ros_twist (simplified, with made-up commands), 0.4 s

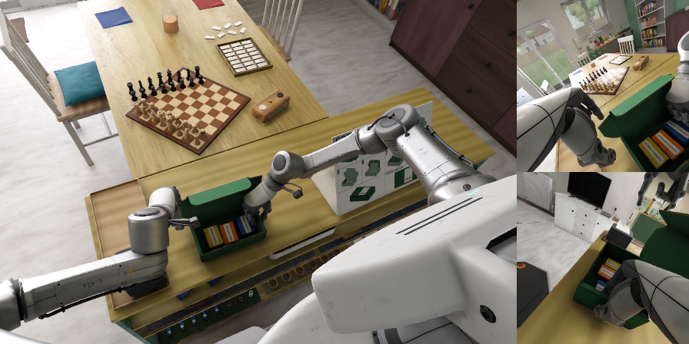R 503 -88 783, -19 1 -98, 5 100 0, 0, tips 16 38 134, 18 57 134, 7 49 68, -12 47 60. L 532 142 966, 7 -20 -98, -98 19 -10, 38, tips 12 -13 134, 16 -88 135, 7 -47 81, -11 -44 71. Base. Camera 73 176 1779, 50 -29 -82, -43 -90 6

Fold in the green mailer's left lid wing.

right_twist: {linear: {x: 0.000, y: 0.001, z: 0.000}, angular: {x: 0.00, y: 0.00, z: 0.00}}
right_gripper: {position: 0.000}
right_thumb: {thumb_x: 0.000, thumb_y: 0.000, thumb_z: 0.000}
right_index: {index_x: 0.000, index_y: 0.000, index_z: 0.000}
right_middle: {middle_x: 0.000, middle_y: 0.000, middle_z: 0.000}
right_ring: {ring_x: 0.000, ring_y: 0.000, ring_z: 0.000}
left_twist: {linear: {x: 0.072, y: 0.082, z: -0.154}, angular: {x: -0.32, y: 0.22, z: 0.36}}
left_gripper: {position: 0.038}
left_thumb: {thumb_x: 0.000, thumb_y: 0.000, thumb_z: 0.000}
left_index: {index_x: 0.000, index_y: 0.000, index_z: 0.000}
left_middle: {middle_x: 0.000, middle_y: 0.000, middle_z: 0.000}
left_ring: {ring_x: 0.000, ring_y: 0.000, ring_z: 0.000}
cmd_vel: {linear: {x: 0.000, y: 0.000}, angular: {z: 0.000}}
